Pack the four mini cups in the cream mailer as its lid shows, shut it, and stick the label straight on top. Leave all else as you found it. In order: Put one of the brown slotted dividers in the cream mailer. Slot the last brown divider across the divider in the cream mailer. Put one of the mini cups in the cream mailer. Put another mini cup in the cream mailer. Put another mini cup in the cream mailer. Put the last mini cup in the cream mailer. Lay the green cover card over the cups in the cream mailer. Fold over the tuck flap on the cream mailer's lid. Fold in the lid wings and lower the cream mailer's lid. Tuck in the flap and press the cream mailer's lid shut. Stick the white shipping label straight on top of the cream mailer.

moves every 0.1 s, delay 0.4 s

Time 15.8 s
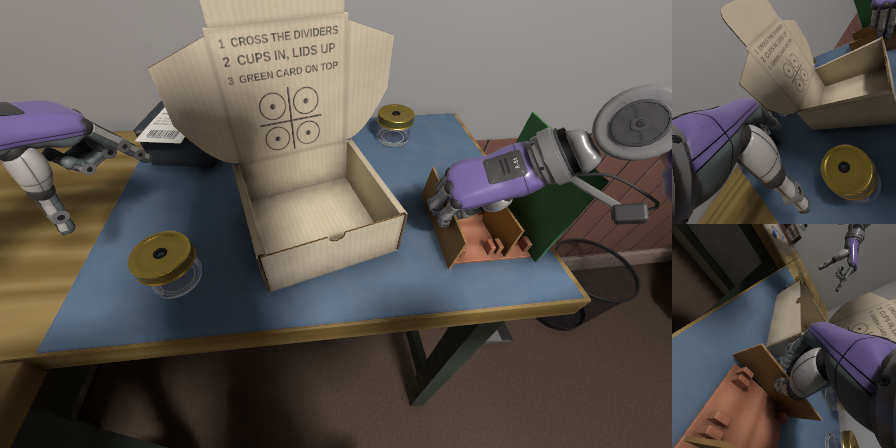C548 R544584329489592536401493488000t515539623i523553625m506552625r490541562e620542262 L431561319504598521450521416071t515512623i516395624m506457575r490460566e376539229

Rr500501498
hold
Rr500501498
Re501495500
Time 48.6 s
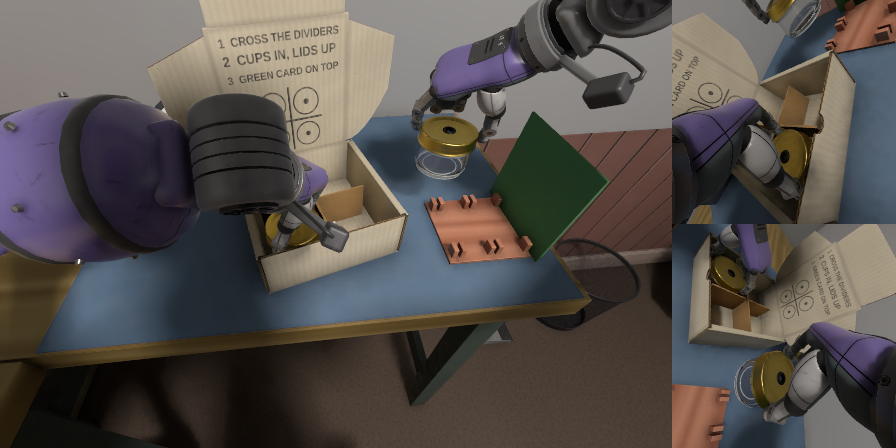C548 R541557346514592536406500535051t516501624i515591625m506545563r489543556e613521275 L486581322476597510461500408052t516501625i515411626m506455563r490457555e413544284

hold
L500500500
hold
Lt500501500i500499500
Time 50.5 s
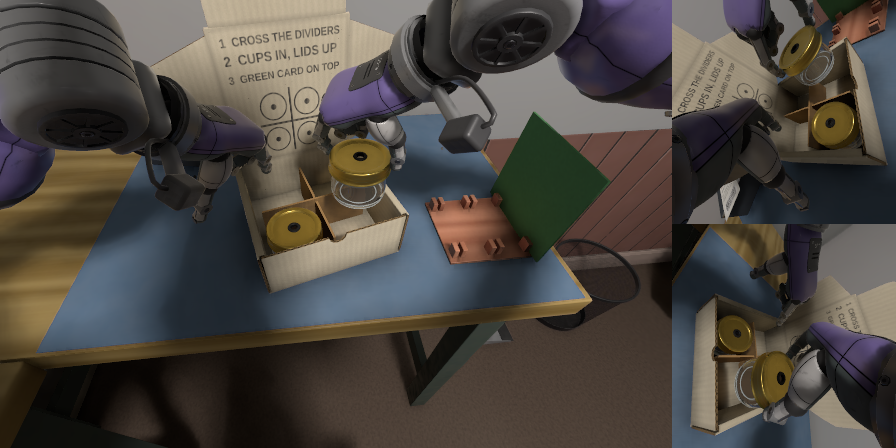C548 R507559330514592536406500535051t516501624i515591625m506545563r489543556e597515292 L463565325476595521438501422068t515510624i515397625m506457574r490460566e390534264

Rt502516501i500485501m500501499 L445491508502513503500
L446491508502513503500
L448492507502512503500
L466494504501507502500
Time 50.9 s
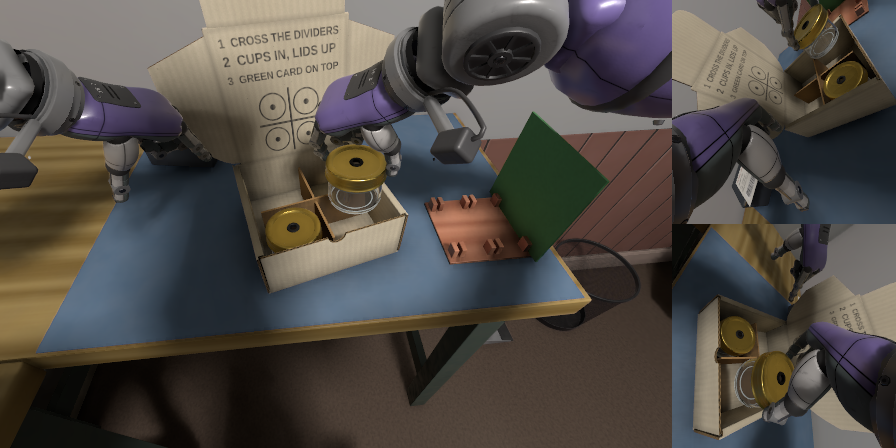C548 R507559330514592536406500535051t516501624i515591625m506545563r489543556e597515292 L440561328478594527425502434068t515510624i515397625m506457574r490460566e381533247

L488498501500503501500e499496497
Rt499515500
hold
R500501500
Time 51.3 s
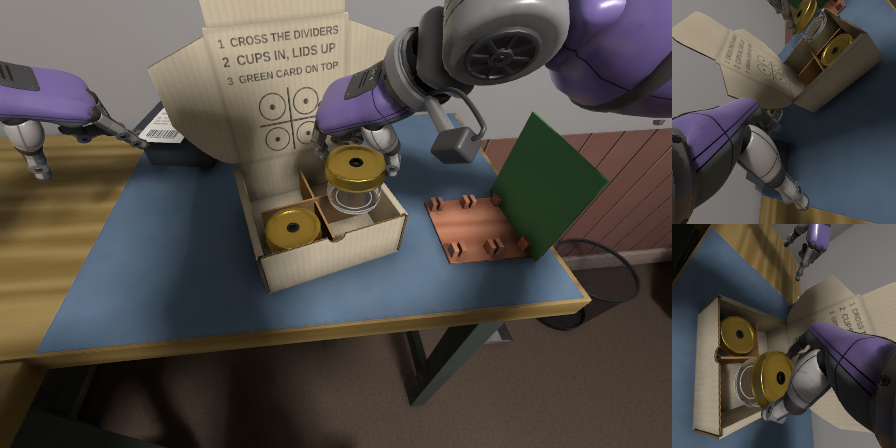C548 R507559330514592536406500535052t517502625i515591626m506545562r489543556e597515292 L419557331480592533415501447068t515510624i515397625m506457574r490460566e378532240

R500507499
R501513499
R502519499
R501522499
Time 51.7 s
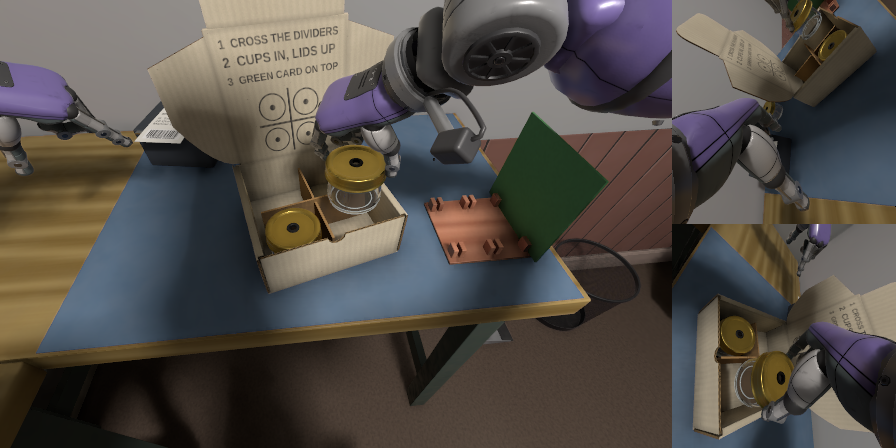C548 R507559330514592536406500535052t516502625i515591626m506545562r489543556e597515292 L418557332480592533415500448068t515510624i515397625m506457574r490460566e378532240

R500524499
R500523500
R500524500
R500523500
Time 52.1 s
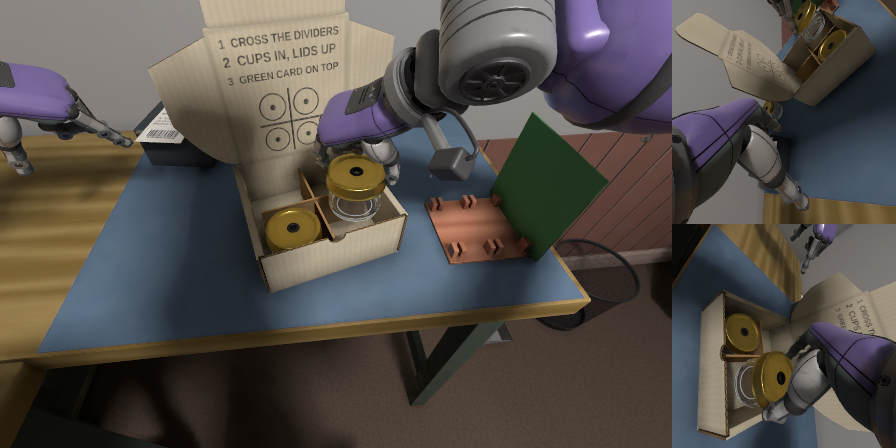C548 R508565330514592536406500535052t516502625i515591626m506545562r489543556e597519292 L418557332480592533415500448068t515510624i515397625m506457574r490460566e378532240

R500520500
R500515500
R499510500t498515500i501485500
R499507500t499512500i501488500e499500501
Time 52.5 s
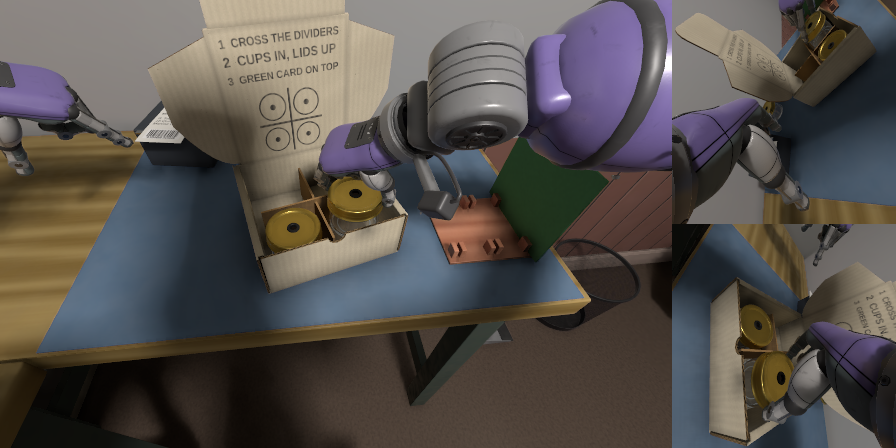C548 R508575330514592536406500535052t516502625i515591626m506545562r489543556e597525293 L418557332480592533415500448068t515510624i515397625m506457574r490460566e378532240

R500504500t500504500i500496500
Rt501500500i500501500
Rt501499500i500501500
Rt501499500i500502500
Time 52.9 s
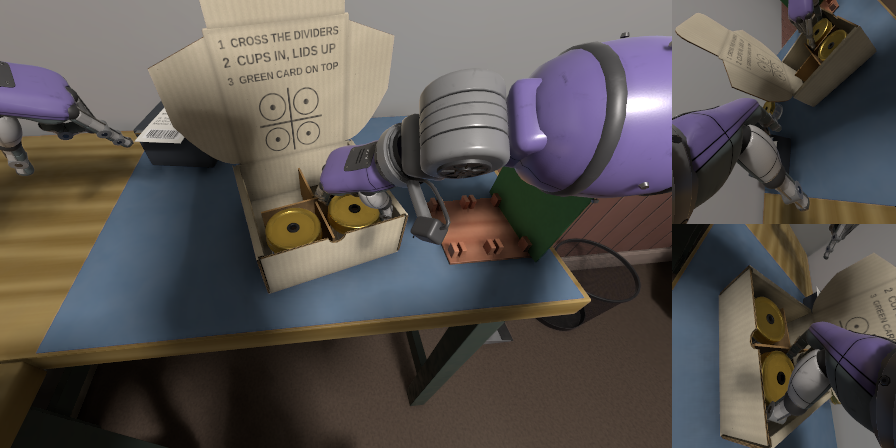C548 R507581330514592536406500535052t515502625i515591626m506545562r489543556e597527293 L418557332480592533415500448068t515510624i515397625m506457574r490460566e378532240

hold
hold
R500498500t500499500
R500496500t500497500i500502500
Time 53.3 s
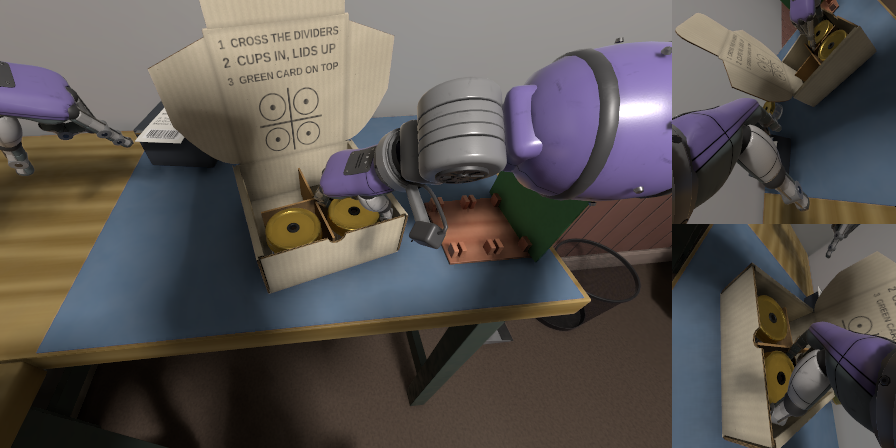C548 R507582330514592536406500535055t516500624i515593625m506545562r489543556e597527293 L418557332480592533415500448068t515510624i515397625m506457574r490460566e378532240

R500491500t499497500m500499504r500499504
R501484500500499500500t499499500m500499506r501498506
R503474502501497500500t499494500i500506500m500500506r501498506
R508469505500494500500t499492499i500508499m500500506r500499505
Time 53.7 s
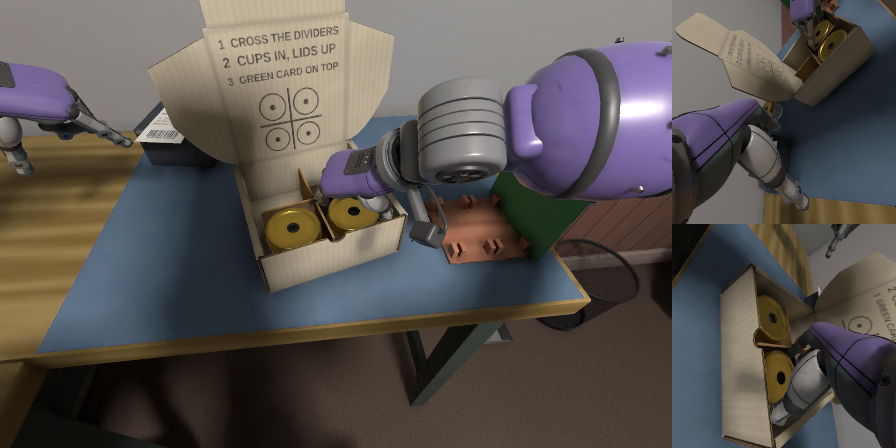C548 R507581330514592536406500535056t516499624i515594625m506545562r489543556e597526293 L418557332480592533415500448068t515510624i515397625m506457574r490460566e378532240

R520471514500493500500t498491498m500499505r500500504
R532477521500492500500t500497499m500499504
R540481527500493500500
R541483528500493500500t500501500
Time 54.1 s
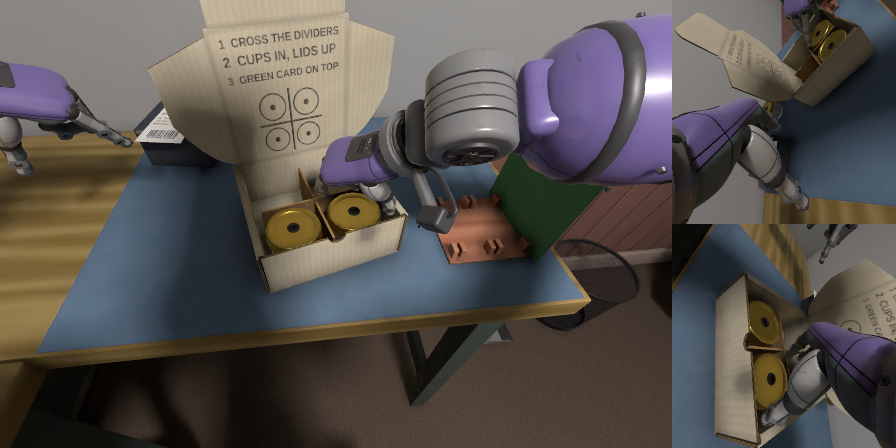C548 R508573330513592537405500533064t516494625i515601625m506545569r490540562e599522291 L418557332480592533415500448068t515510624i515397625m506457574r490460566e378532240

R542483529500492500500m500500501
R542483529500492500500e510498488
R543483529500492500500
R543483529500492500500
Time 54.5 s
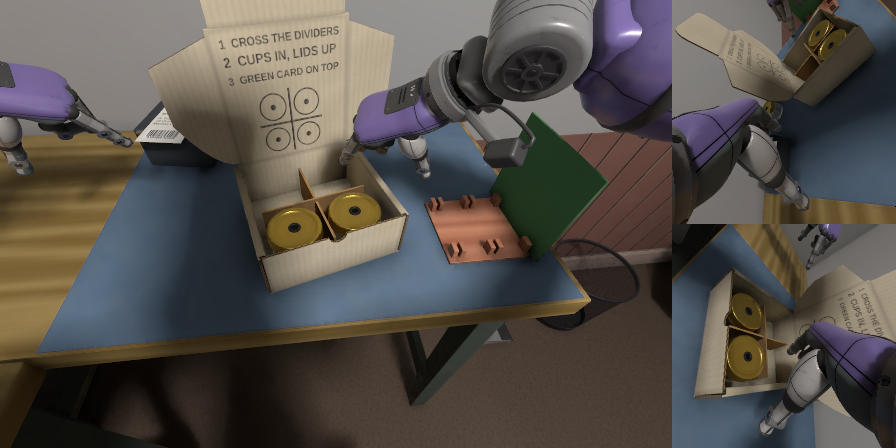C548 R521564339509592538403500523070t515489623i515604624m506544574r490541566e607521283 L418557332480592533415500448068t515510624i515397625m506457574r490460566e378532240

R542485528500493499500
R541484529501493499500
R540484529501492499500
R539484527500493500500
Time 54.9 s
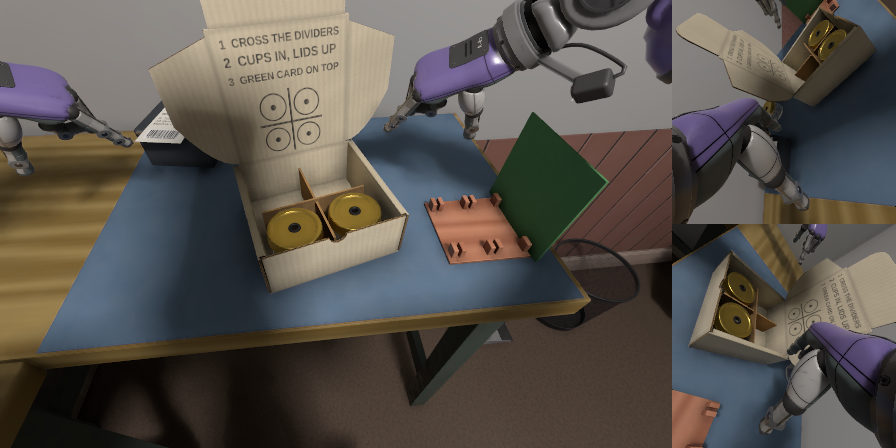C548 R538557351504592538401499512069t515490623i515604624m506544574r490541566e610521279 L418557332480592534415500448068t515510624i515397625m506457574r490460566e378532240

R526489518500496500500
hold
hold
hold
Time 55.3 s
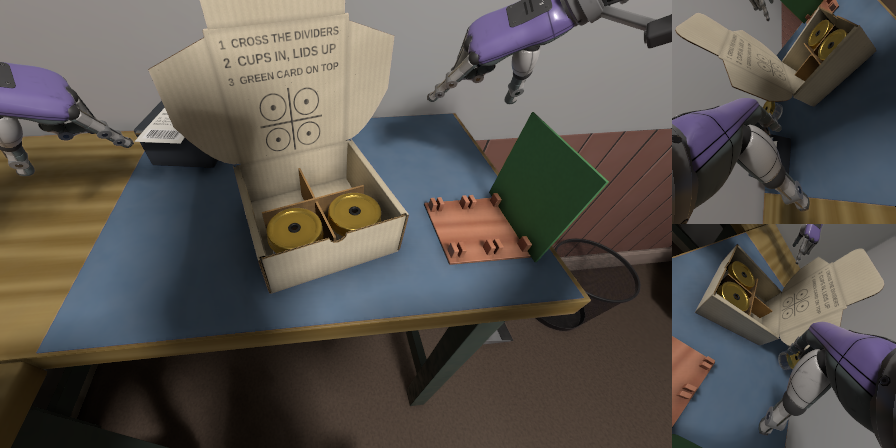C548 R555550363500592539400499501069t515490623i515604624m506544574r490541566e608521283 L418557332480592533415500448068t515510624i515397625m506457574r490460566e378532240

B504501499
B514506498
B529511496
B543517494
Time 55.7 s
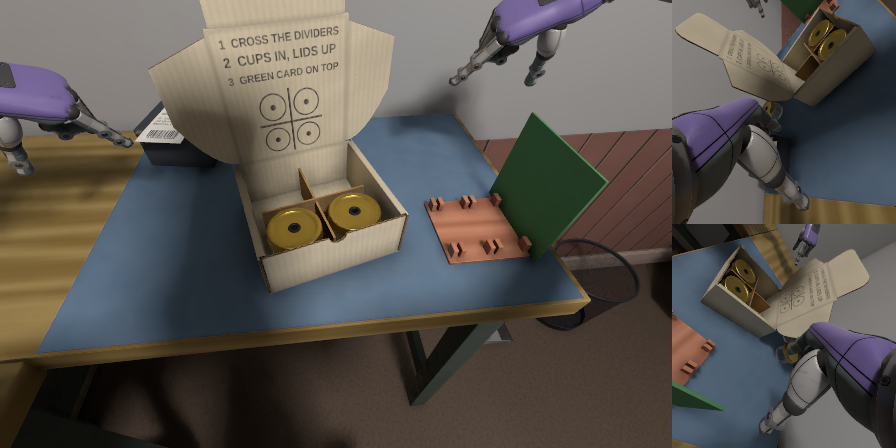C548 R560548366499592539400499498069t515490623i515604624m506544574r490541566e607521284 L418557332480592533415500448068t515510624i515397625m506457574r490460566e378532240

L497503505 B553520493
B556522492
B551519493
B542516494
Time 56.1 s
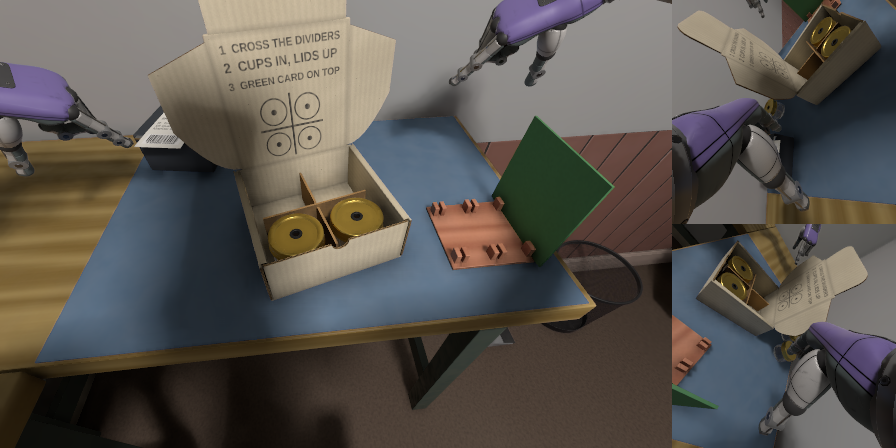C548 R559548366499592539400499499069t515490623i515604624m506544574r490541566e605521287 L418557332480592534415500448068t515510624i515397625m506457574r490460566e376532244

B529511496
B513505498
hold
hold
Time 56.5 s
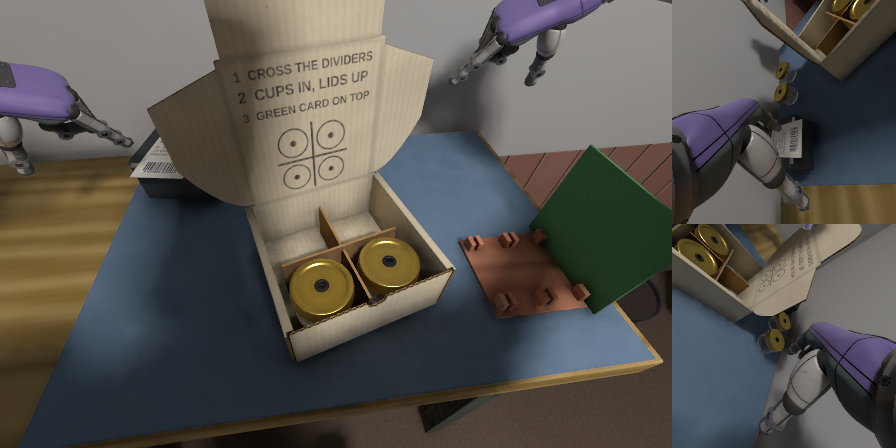C548 R560549366499592539400500499069t515490623i515604624m506544574r490541566e607521283 L418558332480592533415500448068t515510624i515397625m506457574r490460566e378531239

hold
hold
hold
hold
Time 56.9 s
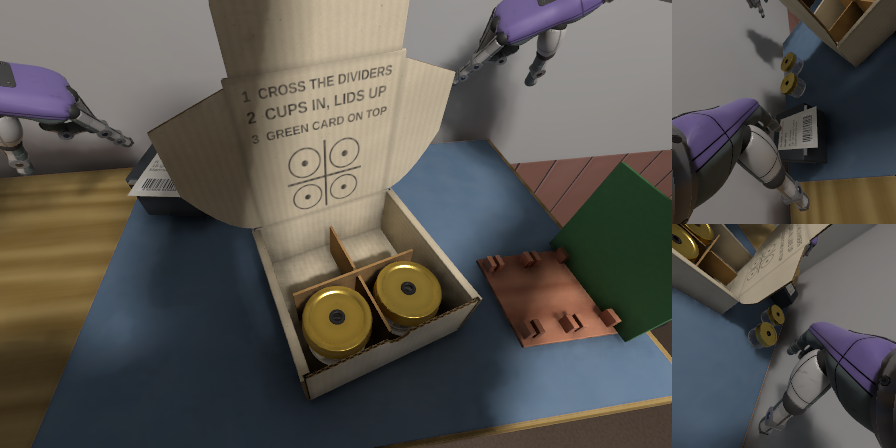C548 R560548366499592539400500499069t515490623i515604624m506544574r490541566e607521283 L418557332480592533415500448068t515510624i515397625m506457574r490460566e378532240

hold
hold
hold
R482508502500496500500
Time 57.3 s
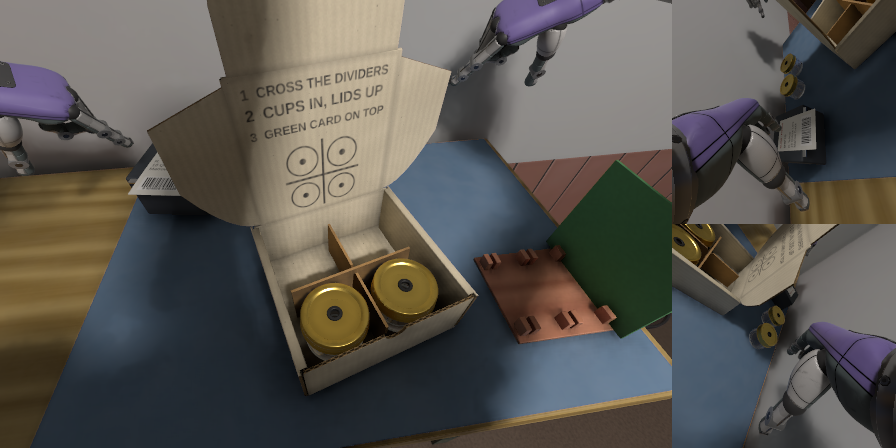C548 R560549366499592539400500499069t515490623i515604624m506544574r490541566e607521283 L418557332480592533415500448068t515510624i515397625m506457574r490460566e378532240

R464516503499492500500
R453522504499489499500
R455521505499490500500
R455521505499490500500e476505520
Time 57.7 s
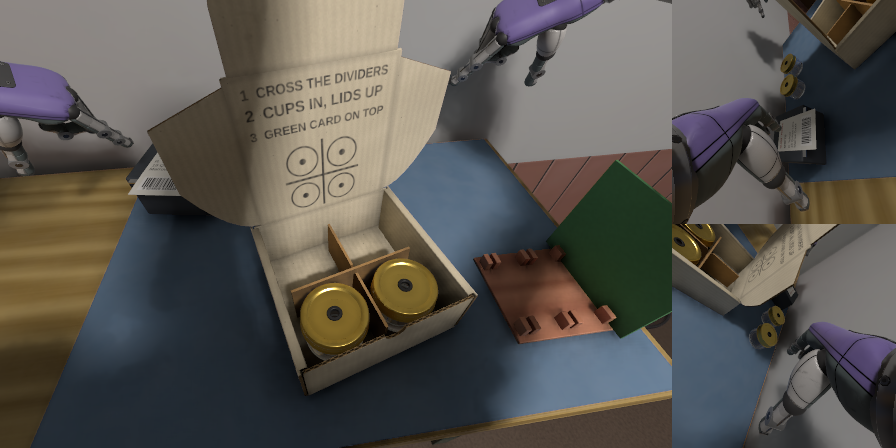C548 R559549366499592539400499499069t515490623i515604624m506544574r490541566e606521284 L418557332480592533415500448068t515510624i515397625m506457574r490460566e378532240

R456520504499490500500e474504520
R455520504500489500500e472505520
R455522504500489500500
R455521505500490500500
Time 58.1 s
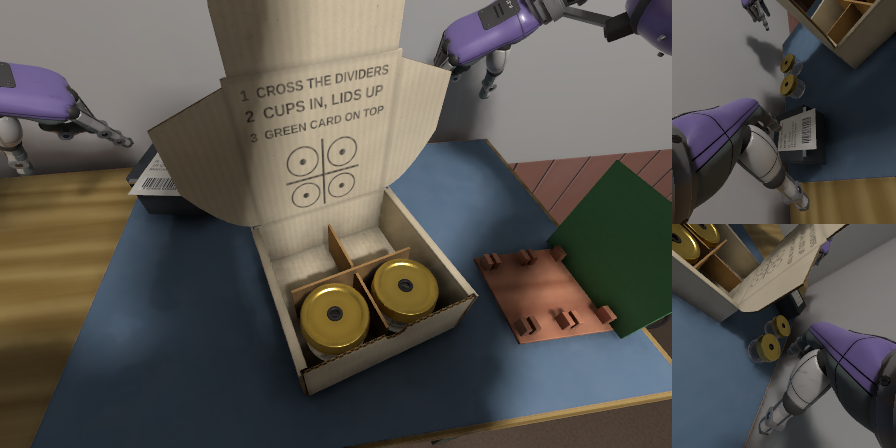C548 R541557367494593537401500485069t515490623i515604624m506544574r490541566e597524293 L418557332480592533415500448068t515510624i515397625m506457574r490460566e378532240

R459519505500491500500
R470522503499493499500
R482523501500496500500
R493515500
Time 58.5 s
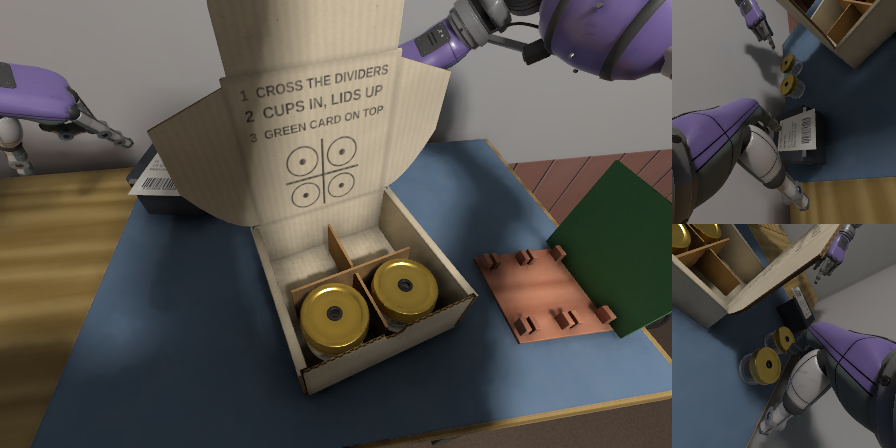C548 R522566369489593535405500469069t515490623i515604624m506544574r490541566e584527301 L418557332480592533415500448068t515510624i515397625m506457574r490460566e378532240

hold
R500499500500500500500
hold
hold
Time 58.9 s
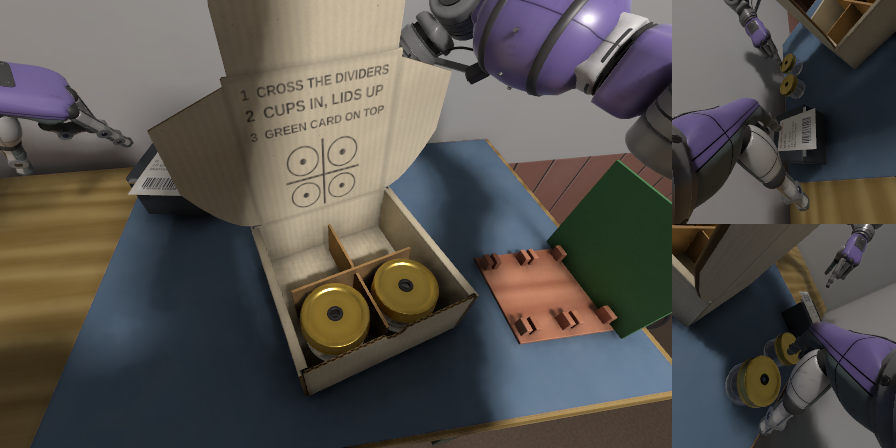C548 R511574370486593533408500462069t515490623i515604624m506544574r490541566e577531304 L418557332480592533415500448068t515510624i515397625m506457574r490460566e378532240

R500507500
R500514500
R500519500e499506501
R499518500t500507501i500497501
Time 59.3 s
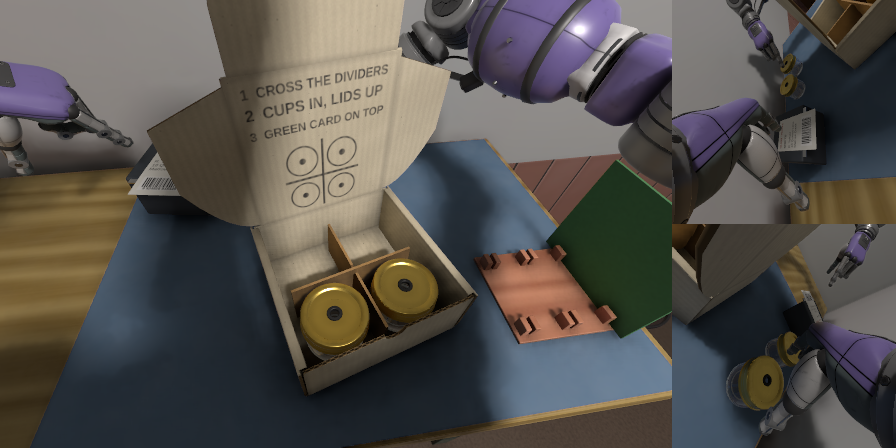C548 R511575370486593533408500462069t515490623i515604624m506544574r490541566e577531305 L418557332480592533415500448068t515510624i515397625m506457574r490460566e378532240

R500512500t500512501i500492501
R500506500t500514501i500488501
R500501500t500505500i500488500
R500501500t500501500i500497500
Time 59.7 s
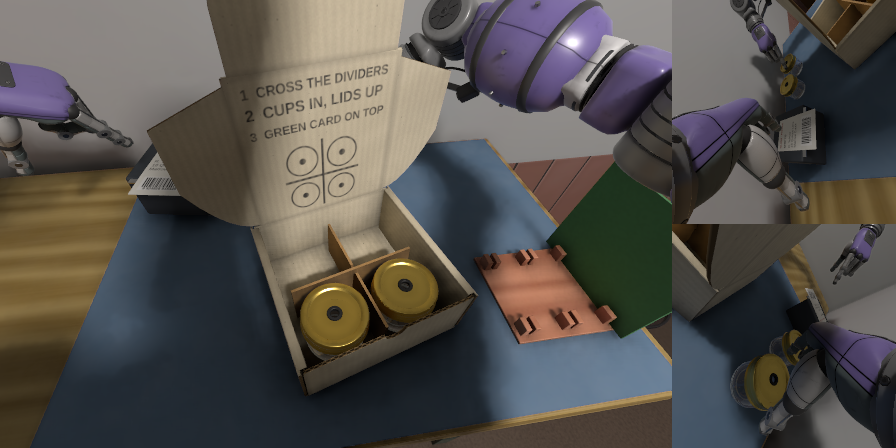C548 R511580370486593533408500462069t515490623i515604624m506544574r490541566e576534305 L418557332480592533415500448068t515510624i515397625m506457574r490460566e378532240

R500501500t500506501i500498501m500500499
Rt501514500i501493501m500500497r500500498
Rt501518500i501486501r500500497
Rt501515500m500500497r500500497
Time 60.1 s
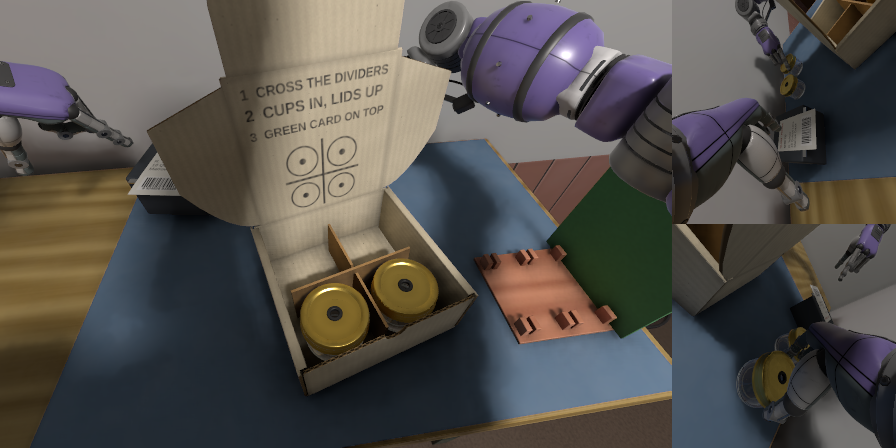C548 R511583370486593533408500462052t515501624i515593625m506544574r490541566e576535305 L418557332480592533415500448068t515510624i515397625m506457574r490460566e378532240

R500499499t500515500i501484501m500500497r500500497 L503501502500501500500
R500490499500499500500m500500497r500500497 L517504510499505500500
R503480500500497500500m500500497r500500497 L533507519498509500500
R515476499500494500500 L542508524497511499500
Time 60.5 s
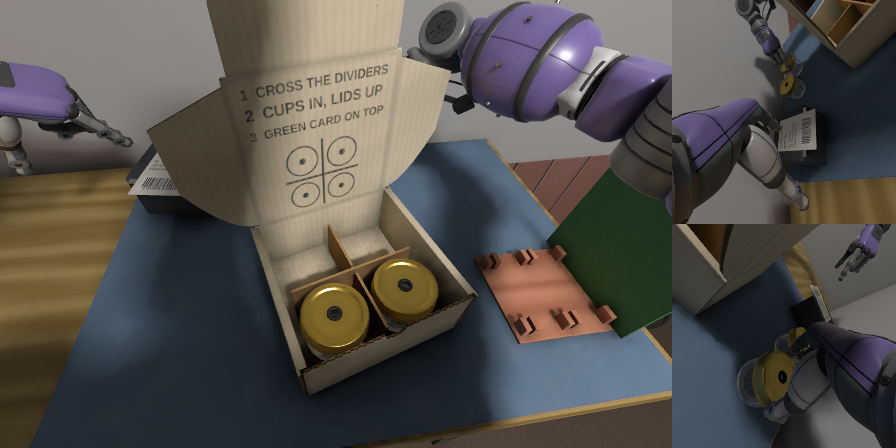C548 R511583370486593533408500462050t515504625i515593626m506544572r490541563e576535305 L418557332480592533415500448068t515510624i515397625m506457574r490460566e378532240

R531478495500491500500t501515500m500500497r500501497 L544509525497512499500
R544482492500490500500e519491492 L543509523498512499500e521503539
R550483491500489500500m500500497r500501498e521491490 L544509524498513500500
R552486491500489500500e519492491 L543508524498512500500
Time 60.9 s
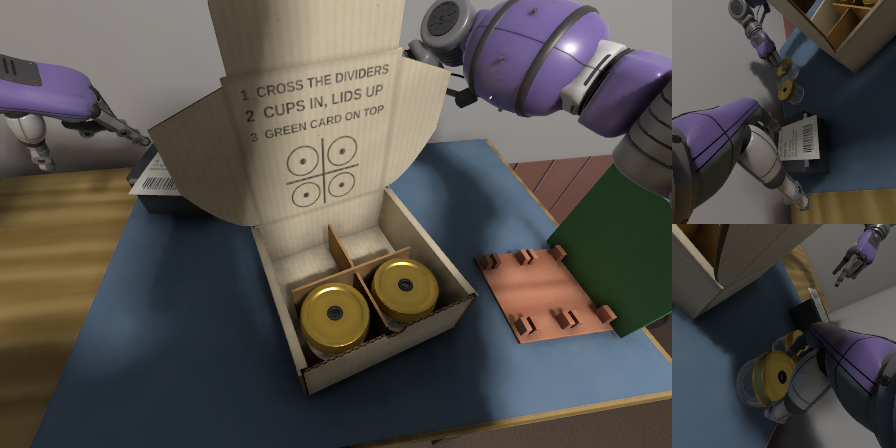C548 R512578370485593533409500459050t515504625i515593626m506544568r490541559e577532304 L427559337483593533410500456068t515510624i515397625m506457574r490460566e382534251

R551487490499489500500m500501498r500501499 L543509525497512499500
R547486487499489499500 L543508525498512499500
R540486483500490499500 L543509524498512499500
R530486478500498499500 L543509524498512500500
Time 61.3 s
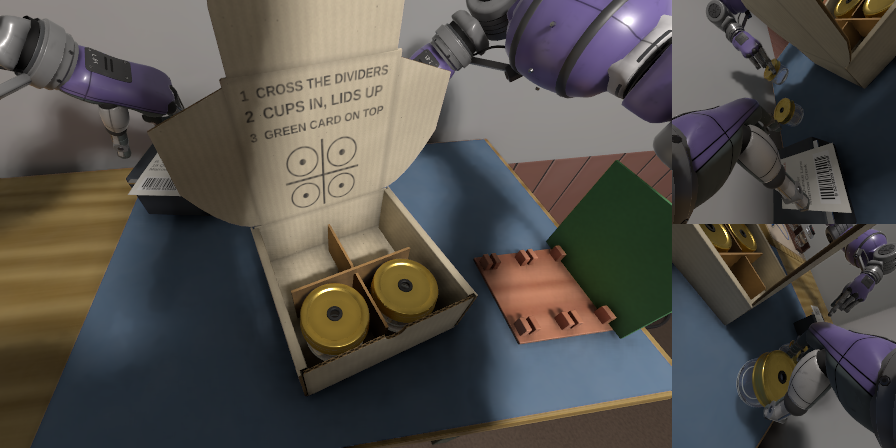C548 R529570367480593531416500446050t515504625i515593626m506544564r490542557e585529301 L444563347490594532404499472068t515510624i515397625m506457574r490460566e392535268

R521487474500508500500 L542509524498512500500
R512486468499515500500 L543508524498512499500
R506486464499518500500e541495459 L541509523498511499500
R499487462499519500500 L529514517499508500500
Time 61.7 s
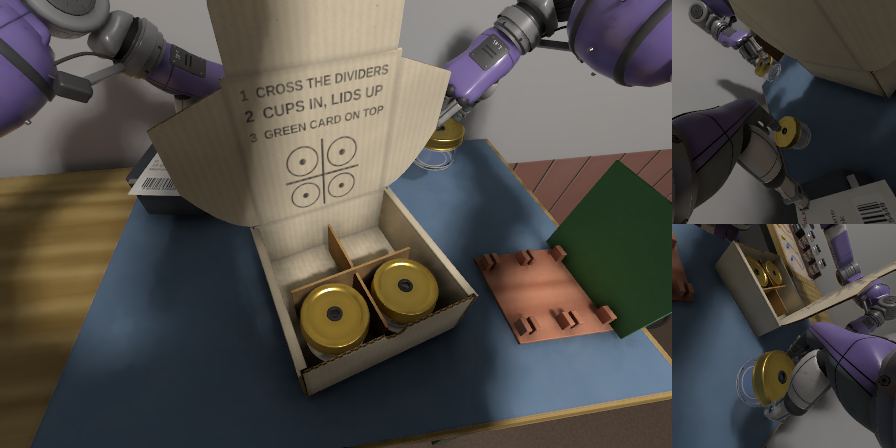C548 R547565361477593528424500435050t515504625i515593626m506545563r490543556e594528295 L462567356496596529401499489068t515510624i515397625m506457574r490460566e408537282

R494488461500520501500 L517518510499504500500
R487490463500519501500 L505514504
R482490466500519501500
R476493470499519501500 L499500500501500500500
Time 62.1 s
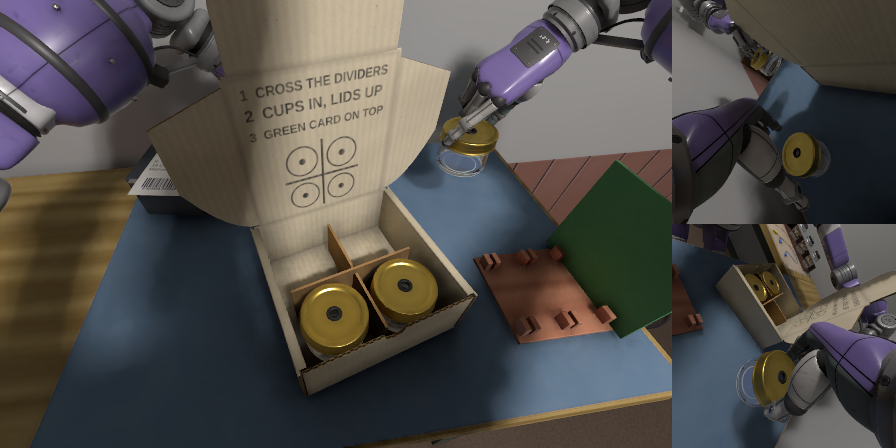C548 R552560348484593532412501453050t515504625i515593626m506545563r490543556e610526280 L480571366502597526400500505068t515510624i515397625m506457574r490460566e428536293

R471496473499519501500
R463499476499519500500
R458501479500520500500
R456502482500519501500e489491519
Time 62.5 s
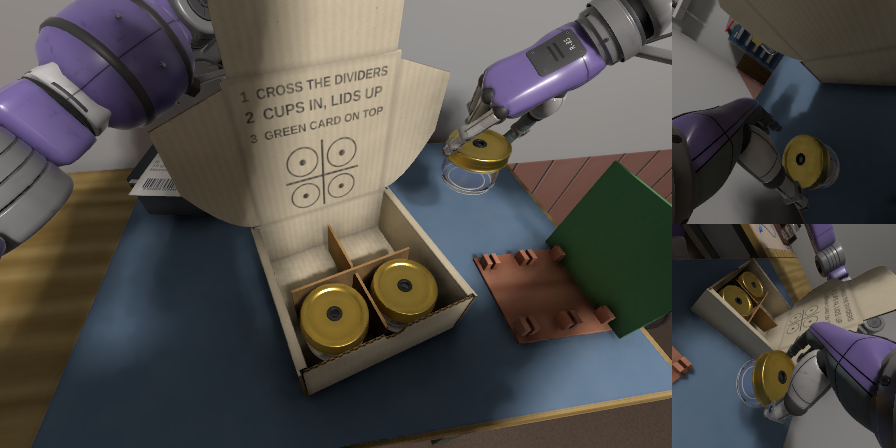C548 R547556333493593536402500478050t515504625i515593626m506545563r490543556e618526268 L482575368502597525400500507068t515510624i515397625m506457574r490460566e431538294

R455502482499519501500e481486527
R455503483499520500500
R459504486500519500500
R470509494500512501500
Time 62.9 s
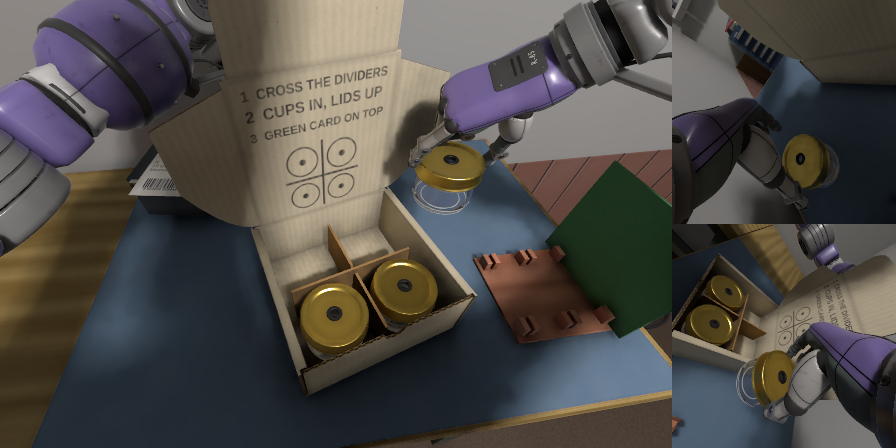C548 R532556324503593536400501506050t515504625i515593626m506545563r490543556e616524272 L482575368502597526400500508068t515510624i515397625m506457574r490460566e431538293

R484511502
R495509504500501501500
hold
L500500500
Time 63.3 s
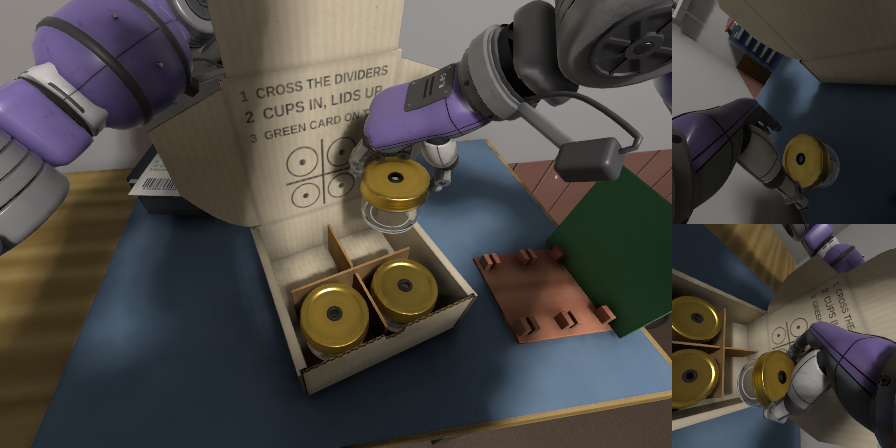C548 R515557318512593534405501531050t515504625i515593626m506545563r490543556e605519285 L482575368502597526400500508068t515510624i515397625m506457574r490460566e431538293

hold
R500501500 L500501500
R500506502 L499507499
R501513503 L498514498
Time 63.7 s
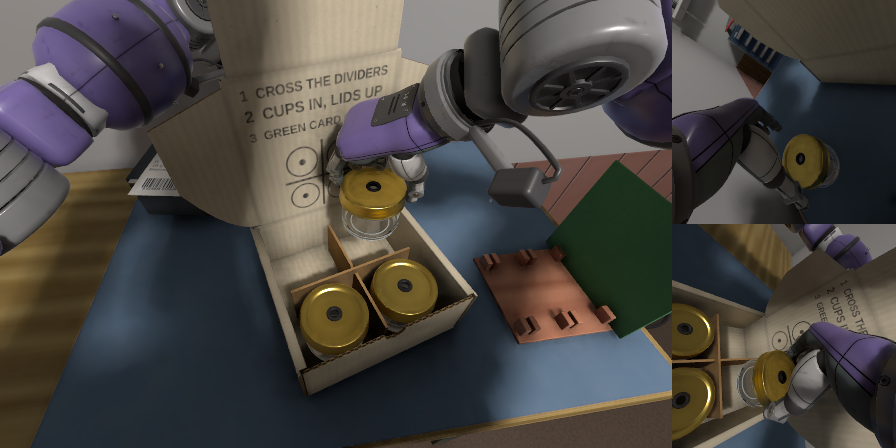C548 R512560319512593534406500533050t515504625i515593626m506545563r490543556e604520287 L482575368502597526400500508068t515510624i515397625m506457574r490460566e430538293

R501519502 L497518498
R500522501 L497517499t500495501i500503501e496506498
R500523500 L498512499t500489501i500508501
R500523500 L499506500t500487500i500511500
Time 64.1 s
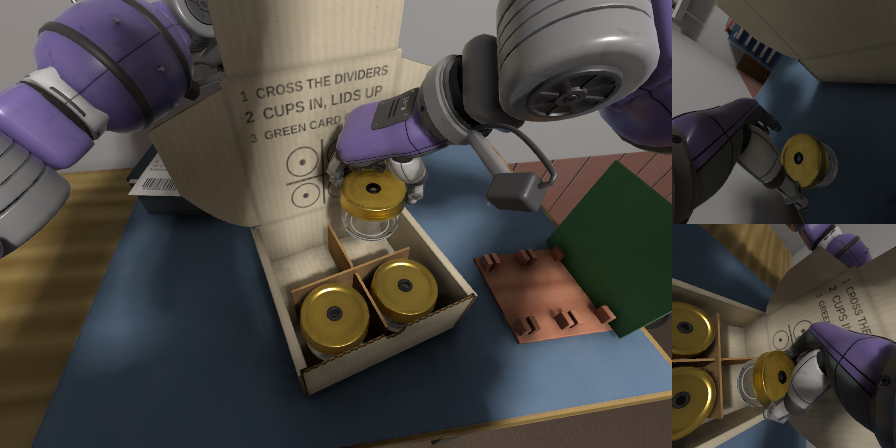C548 R512563320512593534406500533050t515504625i515593626m506545563r490543556e604521287 L482578367502597526400500508068t515510624i515397625m506457574r490460566e430539293

R500523500 Lt500490500i500510500
R500523499e501508500 L500502500t499500500i500500501
R500520499 Lt500495501i500505501m500500498r500499498
R500515500 Lt500489501i500511501m500500497r500500497
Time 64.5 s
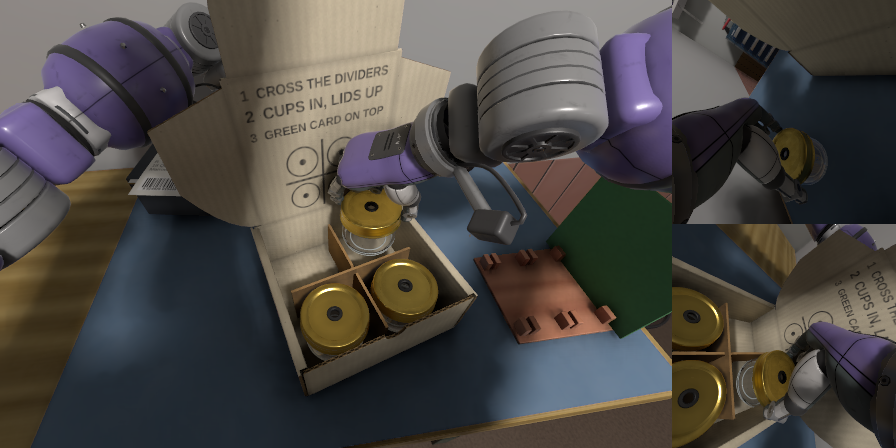C548 R513571320512593534406500533050t515504625i515593626m506545563r490543556e604525287 L481582367502597526400500508056t515502625i515404626m506457574r490460566e429541292

R500511500 Lt501488501i501512501m500500497r500500497
R499507500t501511500i500489501 Lt501486500i501513500m500500497r500500497
Rt500504500i500496500 Lm500500497r500500497
R500501501t500499500i500501500 Lm500500497r500500497
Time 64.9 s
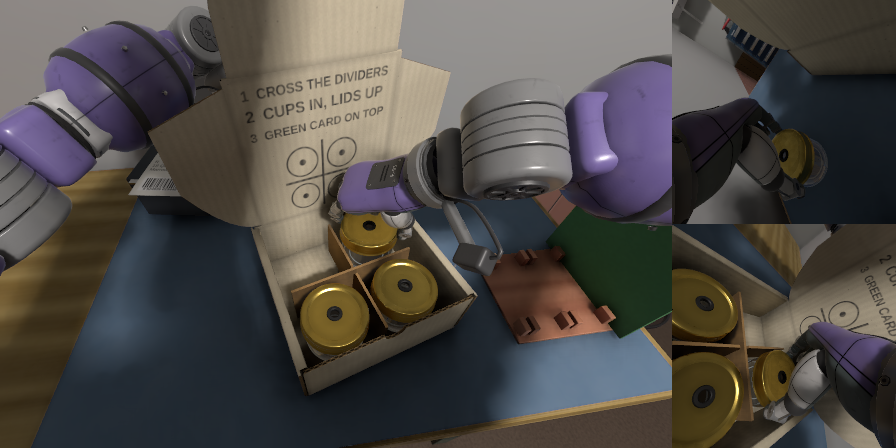C548 R513580320512593534406500533050t515504625i515593626m506545563r490543556e604529287 L481583367502597526400500508052t515499625i515407626m506456573r490459564e429542292

Rt500499500i500501500 Li500513501m500500497r500499497
Rt500498500i500502500 Lm500500497r500499497
hold
Lm500500497r500499498
